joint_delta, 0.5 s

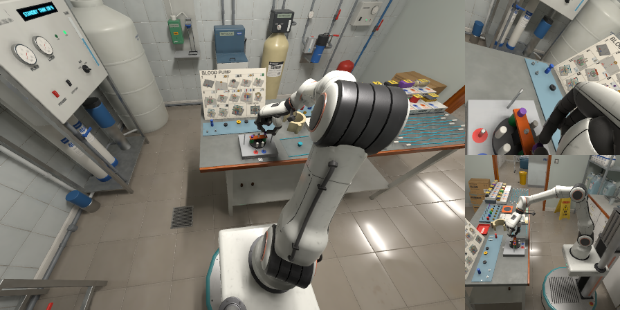R joints 24 18 100 25 67 -114, 618 -100 106, 1 0 -100, 66 75 1, 0, tips 24 50 154, 26 79 157, 9 64 89, -14 60 79, -31 60 72. Torso joints 459. Base. Camera 18 147 671, 63 -7 -77, -11 -99 0

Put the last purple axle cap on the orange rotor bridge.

R499506500500496500501t501504498i500495498m500500500r500500500l501500500 B500500500
